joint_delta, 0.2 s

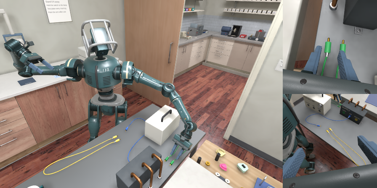R joints 93 74 -42 108 -37 93 -43, 317 -235 522, 6 78 -62, 97 11 22, 110. L joints 53 70 -73 48 -48 60 -84, 485 568 60, 42 -39 -82, -68 -74 1, 34. Torso joints 482. Base. Camera 1132 388 899, -85 -6 -53, -8 100 2

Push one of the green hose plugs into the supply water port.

R500499500500500500501500 L499497500498501497501500 B500500500
